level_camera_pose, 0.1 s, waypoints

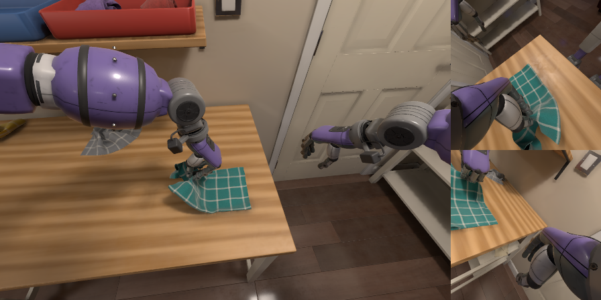R 255 419 332, 0 100 0, -59 0 81, 34, tips 15 23 124, 21 71 125, 4 72 125, -12 71 121. L -83 420 278, -50 87 -5, -86 -50 -9, 0, tips 14 -35 124, 20 -49 125, 6 -49 125, -12 -47 121. Base. Head -6 49. Camera 1321, 0 75 66, 100 0 0
R564605333500600500441500581034t500500500i500500500m500500500r500500500 L479605320450587495414450491000t500500500i500500500m500500500r500500500 B500500500 E500500

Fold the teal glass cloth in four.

R564605333500600500441500581035r500500501 L481604320447585495416447492000t504471487i499518492m500507496 E500499
